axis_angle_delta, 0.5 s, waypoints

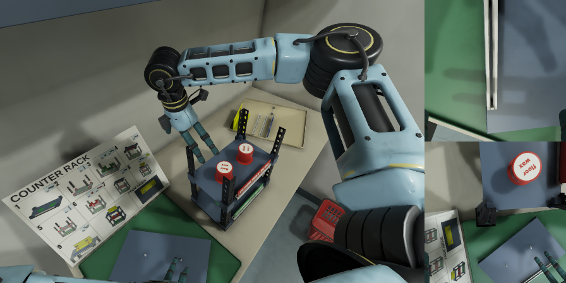R 498 -200 1225, 4 -16 -99, -98 -19 -1, 112, tips 19 -92 115, 19 95 112, -19 79 125, -19 -76 127. L 247 1 921, 11 -9 -99, 77 -63 14, 112, tips 19 92 115, 19 -87 119, -19 -75 127, -19 73 128. Base. Head -32 44. Camera 124 -45 1611, 61 -38 -70, -53 -85 0

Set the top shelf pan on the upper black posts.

right position: -8.4 7.1 -5.4; rotation: 0.29 0.02 -0.96 20.4; thumb: 0.0 0.0 0.0; index: 0.0 0.0 0.0; middle: 0.0 0.0 0.0; ring: 0.0 0.0 0.0
left position: 5.7 3.6 2.1; rotation: 0.13 0.99 -0.04 2.1; thumb: 0.0 -0.1 0.1; index: 0.0 -0.5 -0.4; middle: 0.0 -0.2 -0.1; ring: 0.0 0.4 -0.2
base: 0.0 0.0 0.0
